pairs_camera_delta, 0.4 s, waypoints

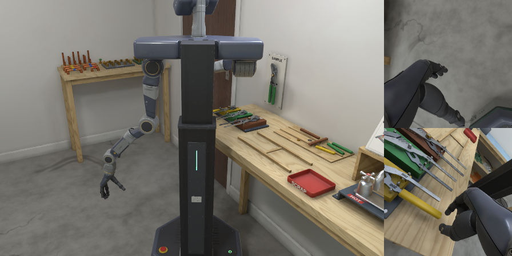R 68 -93 1955, 0 91 41, 48 36 -80, 11, tips 15 29 125, 15 64 125, 7 44 65, -10 42 57, -22 41 53. L -436 363 1911, 47 85 26, 86 -36 -36, 96, tips 15 12 123, 21 -106 124, 4 -106 125, -13 -107 122, -28 -104 102. Base. Camera 1612, 0 -91 -41

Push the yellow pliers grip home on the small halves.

R: position x=-3 y=+0 z=+2 rotation rx=-0.1 ry=+0.0 rz=+0.3 grip=-11 thumb thumb_x=+0 thumb_y=+10 thumb_z=+0 index index_x=+1 index_y=-10 index_z=+1 middle middle_x=-1 middle_y=-1 middle_z=+9 ring ring_x=+0 ring_y=-2 ring_z=+8 little little_x=+1 little_y=-2 little_z=+8 | L: position x=+1 y=+0 z=+0 | base forward=+0 left=+0 turn_left=+0.0
